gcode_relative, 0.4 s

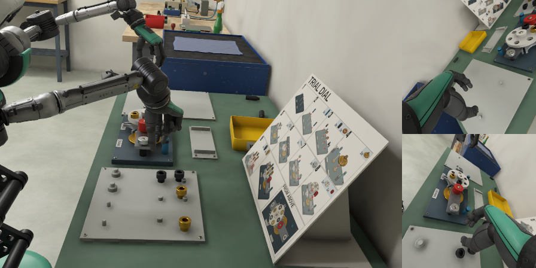R 580 -159 84, -2 1 -100, 36 93 1, 30, tips 15 25 125, 23 70 126, 6 69 125, -10 40 66, -21 39 59. L 544 385 136, 1 0 -100, -89 45 0, 45, tips 15 -16 124, 24 -76 125, 6 -76 125, -10 -41 66, -21 -39 60. Base. Camera 576 -1062 505, 11 91 -40, 99 -8 9

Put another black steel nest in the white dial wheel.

T1 G91 G1 X11.9 Y-40.9 Z-31.0 A-0.1 B-0.1 C-5.3 S29.9
T2 G91 G1 X0.0 Y0.0 Z0.0 A0.0 B0.0 C0.0 S45.3
